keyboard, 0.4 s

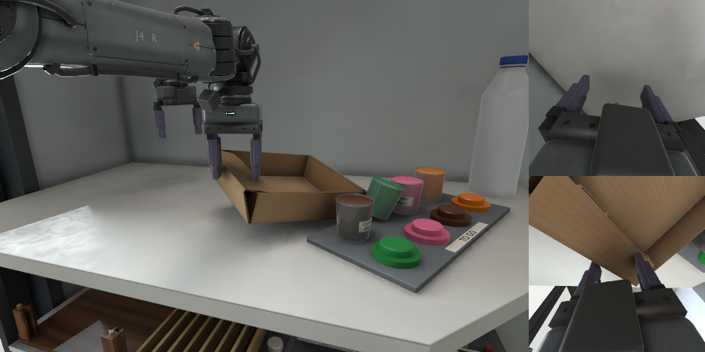R -56 142 549, -1 100 0, 99 1 -13, 63. L -236 104 866, 0 100 0, -80 0 -59, 94. Base. Camera 265, -1 27 96, 100 3 0

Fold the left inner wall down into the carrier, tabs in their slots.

R> d84 r7 s23 e27 x1 L> a1 w1
